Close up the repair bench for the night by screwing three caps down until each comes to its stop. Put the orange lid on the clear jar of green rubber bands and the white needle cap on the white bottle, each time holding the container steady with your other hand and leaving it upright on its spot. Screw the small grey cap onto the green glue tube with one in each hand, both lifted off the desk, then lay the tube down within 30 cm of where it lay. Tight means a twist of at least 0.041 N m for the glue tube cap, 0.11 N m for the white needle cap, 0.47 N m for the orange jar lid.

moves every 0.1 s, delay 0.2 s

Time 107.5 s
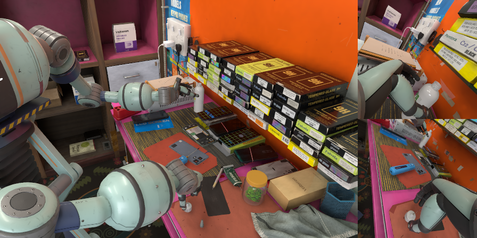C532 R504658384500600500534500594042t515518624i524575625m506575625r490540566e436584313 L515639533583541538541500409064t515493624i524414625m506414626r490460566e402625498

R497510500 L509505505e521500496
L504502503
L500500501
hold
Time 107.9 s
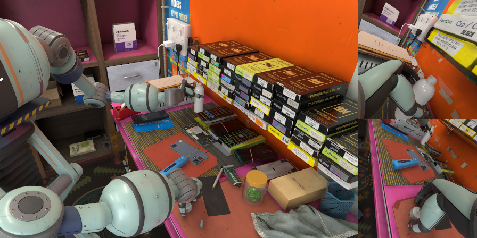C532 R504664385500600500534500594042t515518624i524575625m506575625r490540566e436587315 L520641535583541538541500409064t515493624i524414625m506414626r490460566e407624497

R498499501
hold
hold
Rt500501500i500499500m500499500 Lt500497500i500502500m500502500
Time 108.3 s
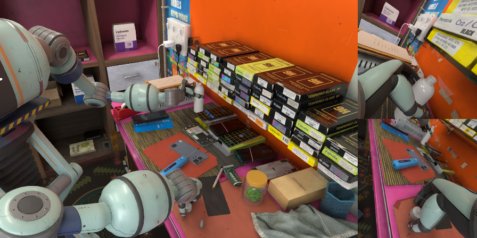C532 R504664385500600500534500594042t515518624i524575625m506575625r490540566e436587315 L520641535583541537541500409063t515493624i524414625m506414626r490460566e407624497

Rt500504500i500496500m500495500 Lt500494500i500505500m500505500
R498498500499499500500
Rt500504500i500496500m500495500 Lt500495500i500505500m500505500
Rt500504500i500496500m500495500 Lt500496500i500505500m500505500
Ri500496500m500495500 Lt500496500i500505500m500505500
Rt500504500i500496500m500495500 Lt500496500i500505500m500506500
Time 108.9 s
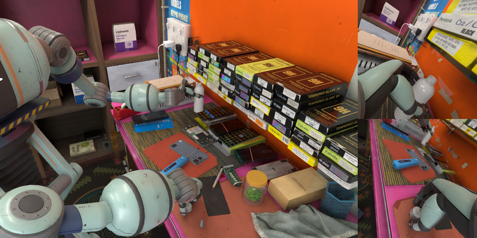C532 R504664385500600500533500594034t515522624i524571625m506570625r490540566e436587316 L520641535583541537541500409052t515487624i524420625m506419626r490460566e407624497

Rt500504500i500496500m500495500 Lt500496500i500505500m500506500
Rt500504500i500496500m500495500 Lt500501500i500501500m500506500
Rt500504500i500495500m500495500 Lt500499500i500501500m500501500
Rt500499500i500495500m501500500 Lt500492499i499503500m500503499r500500499
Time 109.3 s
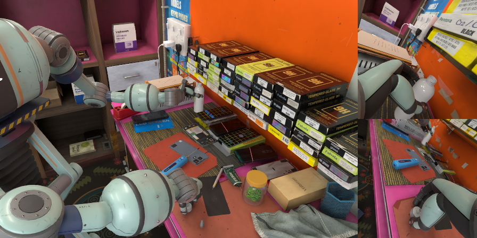C532 R504664385500600500533500594024t515526624i524567625m506564625r490540566e436587316 L520641535583541537541500409044t515484625i524424626m506426626r490460566e407624497

Ri500495500m500501500 Lt501484498i499507499m500505498r500500497
Ri500495500 Lt501481496i499509498m500508497
Ri500495500 Lr500500497
Ri500494500 Lt501481496i499510498m500509497r500500497
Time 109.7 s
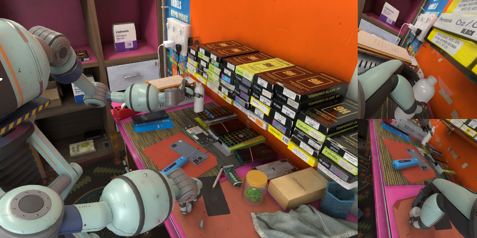C532 R504664385500600500533500594022t515525624i524561625m507563626r490540566e436587316 L520641535583541537541500409041t515483625i524425626m506427626r490459564e407624497

Rt500502500i500499500m500499500
Rt500510498i499497498m500496498r500500499 Lt501482497m500509498r500500497
Rt501516496i498494497m500493497r500500497 Lr500500497
Rt502518495i498491497m500492497
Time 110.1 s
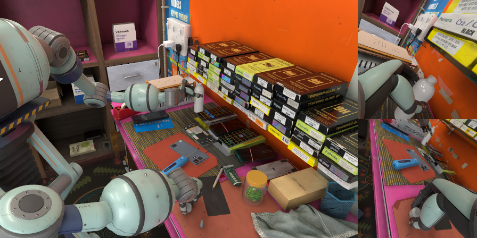C532 R504663385500600500533500594021t515525624i524559626m506563626r490540566e436587316 L520641535583541537541500409040t515482624i524426625m506427625r490459561e407624497

Ri498491497r500500497 Lr500499497
Rm499492497r500500497
Ri498491497
Rr500500497 Lr500499499
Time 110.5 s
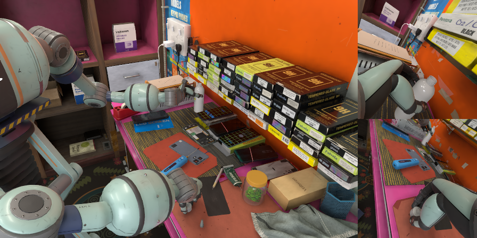C532 R504664385500600500533500594017t515528624i524559625m506562625r490541562e436587316 L520641535583541537541500409040t515482624i524426625m506427625r490459557e407624497

L498498500
Rr500501497 L498490500
L495482499500501500500
L481480493500504500500
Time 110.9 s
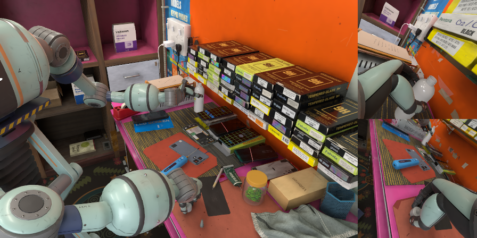C532 R504664385500600500533500594017t515528624i523559625m505561625r490541559e436587316 L520641535583541537541500409040t515482624i524426625m506427625r490458556e407624498

Rt501516496r500501498 L466483484500509500500e469496509
L462487473500513500500e461494509
R497499500 L469488463500515499500e467493506
L484489455500516499500e483495503
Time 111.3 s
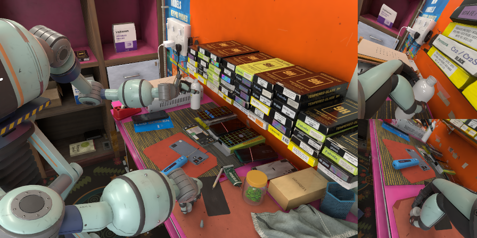C532 R504664385500600500533500594017t515528624i523559625m505561625r490542557e436587316 L511633530586541530533500406040t515482624i524426625m506427625r490458556e392622501

L497490451499517500500e499498502
L505490449499517500500e509500502
R498497500 L506490449500516500500e514500503
R497491500 L504491449500516500500e517500502
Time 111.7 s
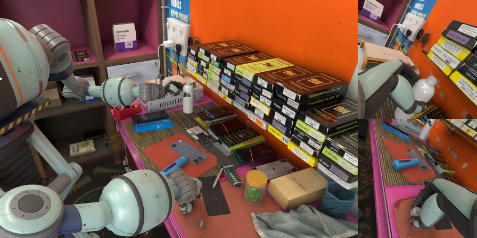C532 R504664385500600500533500594017t515528624i523559625m505561625r490542556e436587316 L506629509591541509510500400040t515482624i524426625m506427625r490458556e385620503

R497482500 L503492449500516500500e518502501
R496475499 L502494448500516500500e520503499
R495471499 L501496448500515500500e521505497
R494471499500499500500 L499498448500515500500e522506495
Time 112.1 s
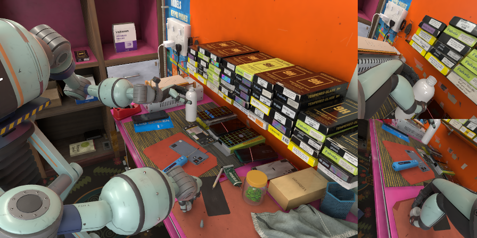C532 R504659385500600500533500594017t515528624i523559625m505561625r490542556e436583313 L509625487591541488487500401040t515482624i524426625m506427625r490458556e387619504

R494471499500498500500 L498499448500514499500e522508493
R493472499500497500500 L497501448499514499500e523510491
R492472498500497500500 L497502448499514500500e523511488
R492474497500497500500 L496503448500514500500e524512486
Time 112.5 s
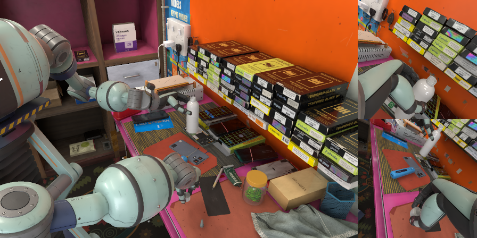C532 R502648384500600500531500595017t515528624i523559625m505561625r490542556e437576308 L509625464586540470467501406040t515482624i524426625m506427625r490458556e392621502

R492473498500497500500 L496502448500513500500e525512484
R492474497500496500500 L496504448500513500500e525514482
R492473498500496500500 L497503447500514500500e526514480
R492474498500496500500 L496503447500514500500e526513478
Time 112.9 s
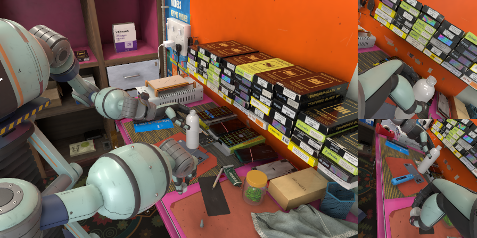C532 R499637383500600500527500596017t515528624i523559625m505561625r490542556e437570304 L508626441579541454450500413040t515482624i523426625m506427625r490458556e399625497

R492473498500496500500 L496503448499513500500e526512477
R492473498500496500500 L496504450499513500500
R492474498499497500500t500516495m501493497r500501500 L496505451500512500500
R493475498499497500500 L496507454500510500500t503481496r500499500e521512472
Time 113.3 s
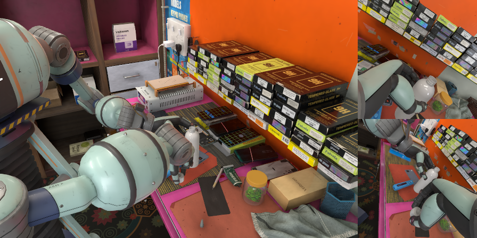C532 R497626382500600501521499598017t515528624i523559625m505561625r490542556e436565301 L507628418569540440434500425040t515482624i523426625m506427625r490458556e406630489

R494475498500496500500 L496509457500508500500e519511472
R498477499500494501500 L495512460500507500500e515510472
R503481501500494500500 L495513463500506500500e512510471
R508492504500495500500 L495514468500505500500e510509473
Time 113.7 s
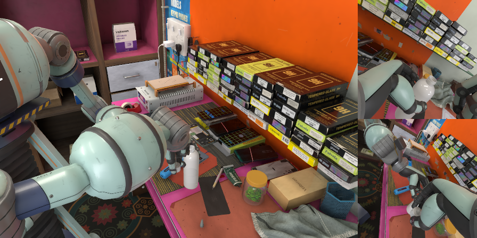C532 R495616381501600500515500599017t514528624i523559625m507562625r490543556e436560300 L506632398560541431425501434040t516482624i523426625m506427625r490457556e410635479

R511503505499496500500 L496514474500504500500e508507477
R512509505499496500500 L497513483e506505483
R512510505 L498512492e505503489
R511510505500498500500t503516496 L497508497
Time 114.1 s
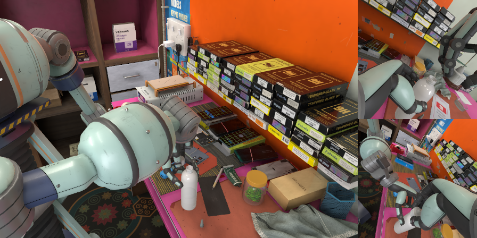C532 R499613382500600500508500600017t514528624i523559625m507562625r490543556e438561306 L505638385556541428421501439040t516482624i523426625m506427625r490457556e411638471

R510510505500498500500 Lt501481496
R509509504500498499500
R507507503
R503504502499499500500
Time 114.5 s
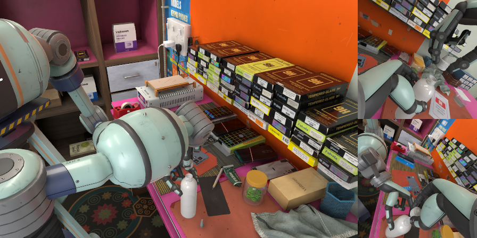C532 R505618384500600500504500600017t515527624i523559625m507562625r490543556e440565313 L504641383556541428420501439040t516482624i523426625m506427625r490457556e410638470

hold
R498498500500500499500
R497498500
hold
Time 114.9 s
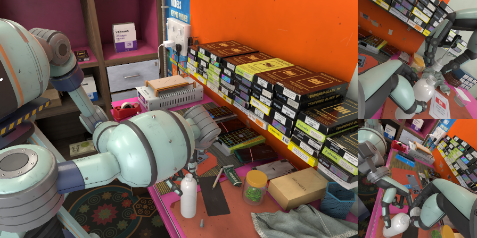C532 R507620385500600500503500600017t515527624i523559625m507562625r490543556e441566315 L504641383556541428421500439040t516482624i523426625m506427625r490457556e410638471

Lt501478495i500510498m499510497
L499500501t501475494i500512498m499511496
L499501501t501474494
Lm500512496
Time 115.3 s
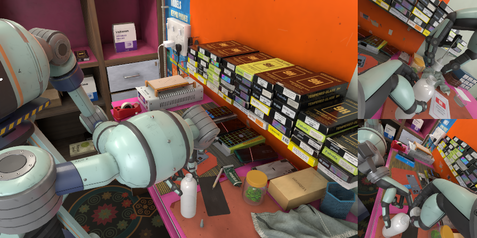C532 R506620385500600500503500600017t515527624i523559625m507562625r490543556e441566315 L504641383556541428421500439040t515482624i524426625m506427625r490457556e410638471

L498501500
L498502500
hold
L499501500
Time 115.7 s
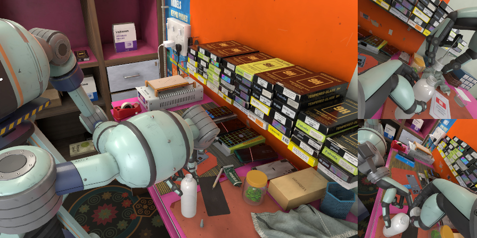C532 R506620385501600500503500600017t515527624i523559625m507562625r490543556e441566315 L504641383556541428421501439039t515482624i525426625m506428625r490457556e410638470

hold
hold
hold
hold
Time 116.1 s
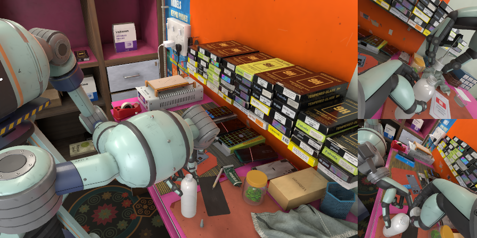C532 R506620385501600500503500600017t515527624i523559625m507562625r490543556e441566315 L504641383556541428421501439039t515482624i525426625m506428625r490457556e410638470

hold
hold
R494502496
R491505492
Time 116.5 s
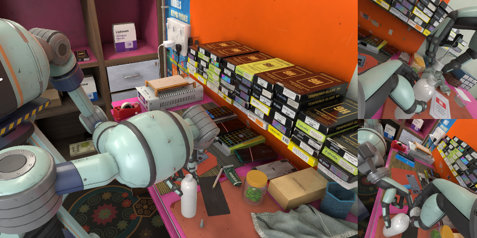C532 R506620385501600500503500600017t515527624i523559625m507562625r490543556e441566315 L504641383556541428421501439039t515482624i525426625m506428625r490457556e410638470

R492508492
R494508496500500501500e501507506
R496506499e502504509
R498501500500500500500
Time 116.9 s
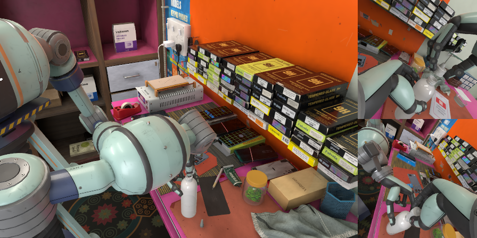C532 R504623382501600500503500600017t515527624i523559625m507562625r490543556e440567311 L504641383556541428421501439039t515482624i525426625m506428625r490457556e410638470

hold
Rt503517495m499493497
R498499500
R498501500
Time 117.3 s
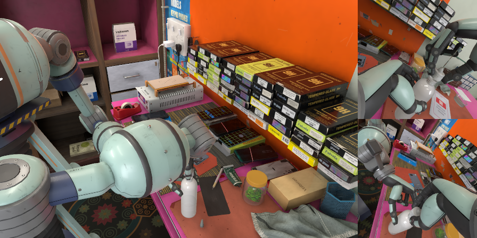C532 R504624382500600500503500600017t515527624i523559625m507562625r490543556e440567311 L504641383556541428421501439039t515482624i525426625m506428625r490457556e410638470

R498503500
R498504500
R498504500
R497504500
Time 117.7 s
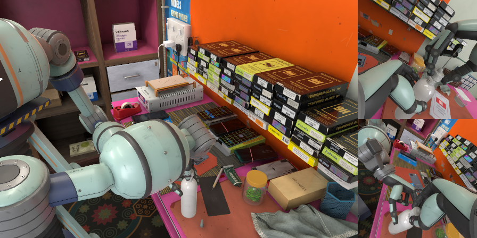C532 R504625382500600500503500600017t516528624i523559626m506561625r490543556e439567311 L504641383556541428421501439039t516482624i525426625m506428625r490457556e410638470

R497504500
R498504500
R498504500
R498503500
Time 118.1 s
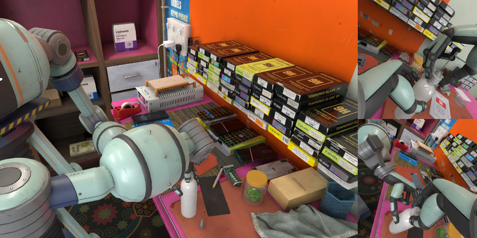C532 R504627382500600500503500600017t516528624i523559626m506561625r490543556e439569311 L504641383556541428421501439039t515482624i525426625m506428625r490457556e410638470

R498503500t501516496i499491497m500493498 Lt502474494i498512498m500511497
hold
R497499500
hold
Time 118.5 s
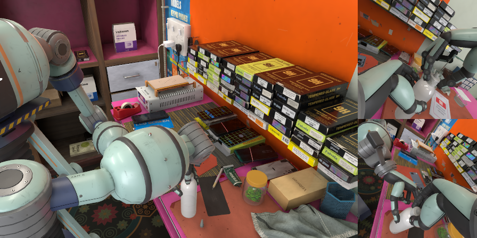C532 R504628382500600501503499600017t516528624i524559625m506561625r490543556e439569311 L504641383556541428421501439039t516481624i525426626m506427625r490457556e410638470

hold
hold
hold
hold
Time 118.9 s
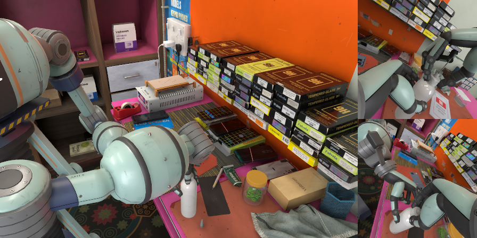C532 R504628382500600500503500600017t516528624i524558625m506561625r490543556e439569311 L504641383556541428421501439039t516482624i525426626m507427625r490457556e410638470

R498500500500504500500
R499499500500515500500
R499499500500526500500
R498500500500535499500 L499501500
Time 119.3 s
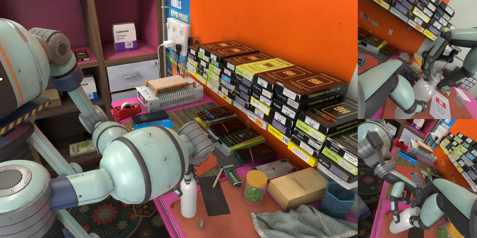C532 R504628382500600501508499600017t515528624i524558625m506561625r490543556e439569309 L504641383556541428421501439039t516481624i525426626m507427625r490457556e410638470

R497500500500539499500
R497499500499537497500
R498500499498534496500
R498500500498536497500
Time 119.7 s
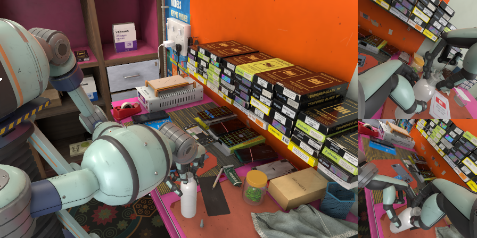C532 R504628381500600500555500584017t514528624i524558625m506562626r490543556e437559302 L504641383556541427420501439039t516482624i525426626m507427625r490457556e410638470

R498499501501543500500
R498499502505548502500
R498500502504548501500m500491496
R499500502502544500500
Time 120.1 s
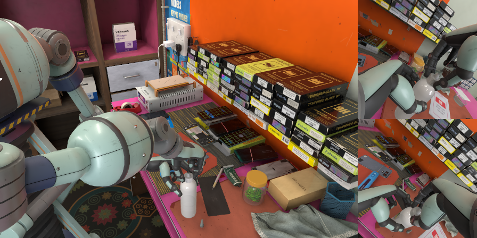C532 R504628381501600498591500542017t514529624i524559626m506563626r490543556e438555306 L504641383555540427420501440039t515482625i525427626m507428625r490457556e410638471

R498500502500542500500
R498500502500541500500
R498501502500541500500
R498501501500542500500 Lt503474493i498512497m499511497
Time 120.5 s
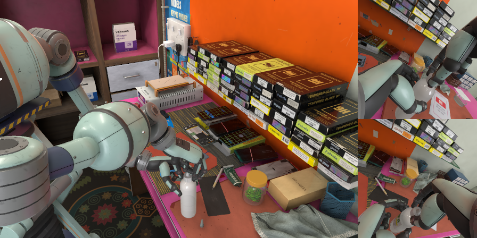C532 R504628381500600501598500480017t514529624i524559626m506562626r490543556e442560316 L504641383556541427420501440039t515482625i525427626m507428625r490457556e410638471

R498500501500542500500
R498500502500541500500 L500501500
R497501502500538500500
R497500501500523501500t504515496
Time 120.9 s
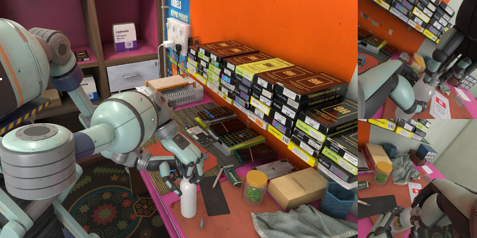C532 R505628381501600501570500428017t514529624i524559626m506562625r490543556e444565332 L504641384556541427420501439039t516482624i524427625m506428625r490457556e410638471

R496500501500509501500
hold
hold
R498499500500500500500
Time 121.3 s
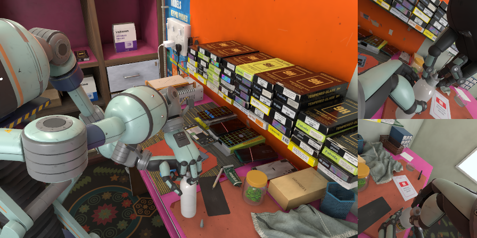C532 R504629381500600500547500412017t516529624i525559626m506562625r490543556e443567338 L504641384556541427420501439039t516482624i524427625m506428625r490457556e410638471

hold
hold
R498499500t500515495
R498499500500500500500
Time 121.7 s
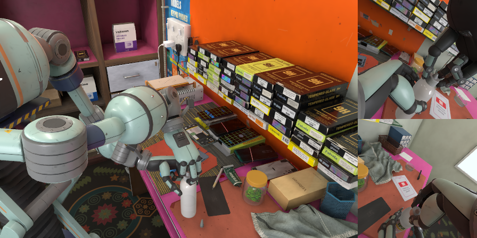C532 R504629381501600500547499412017t517528624i525559626m506562625r490543556e443567338 L504641384556541427420501439039t516482624i524427625m506428625r490457556e410638471

R498499500
hold
hold
R498499502t500514496m500493497
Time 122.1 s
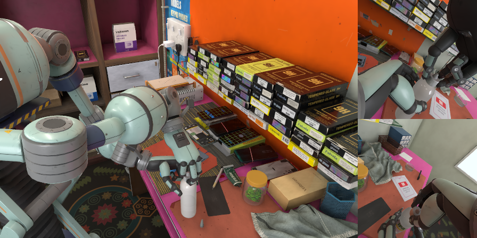C532 R504629381501600500547499412017t516528624i525559626m506562625r490543556e443567338 L504641383556541427420501439039t516482624i524427625m506428625r490457556e410638471

R497500503501498501500t500506499i499496499m500497499e499509503
R497500503501494501500t500499500i500501500m499500500e499510498
R497500501500490501500m500501500
R497500501500481500500t500499500
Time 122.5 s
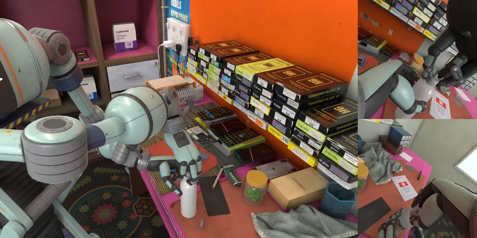C532 R504629382500600500548500413018t516528624i525560626m506562625r490543556e443568337 L504641384556541428421501439039t516482624i524426625m506428625r490457556e409638471

R498500502500470500500t500499500i500500499m500501500e497511474
R498501502500459501500t500498500i499500500m500502500e493519463
R497501501500451501500t499494500i499505499m500506500r500499502
R497500500500448500500t499494500i500510499m500509499r500499505
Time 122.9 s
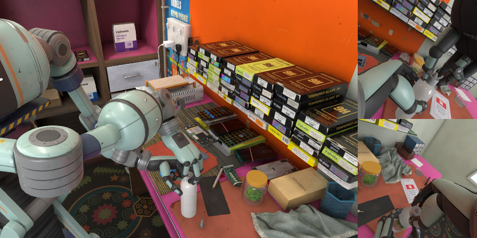C532 R504629382500600500574500433022t517527624i525563626m506564625r490543556e442571325 L504641384556541428421501439039t516481624i524426625m506427625r490457556e410638471

R498499500500447500500t499496500i499510498m501508499r500497507
R499499500499450500500t499499500i499506499m500504499r500498507
R499499500500453500500t499501500i499500500m500500501
R499499500500458500500m500498501r500500503
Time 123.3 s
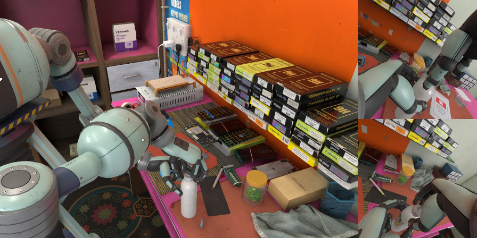C532 R504629382500600500600500502037t516521624i524573625m506573625r490541562e438571307 L504641383556541428421501439039t516481624i524426625m506427625r490457556e410638470

R499499499500463500500i500498501
R499500499500467500500
R499500500500468500500
R499499500500469500500 Lt501475494
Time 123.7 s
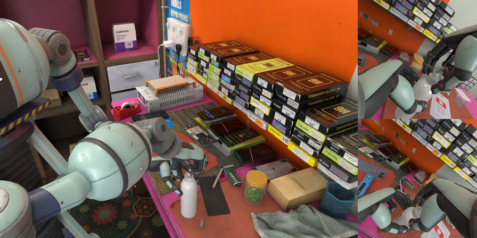C532 R504629382500600500582500558034t515522624i524572625m506572626r490540565e435570301 L504641383556541428421501439039t516481624i524426625m506427625r490457556e410638470

R498499500499469500500
R498500500499468500500
R498500500499466500500
R498500501499463500500
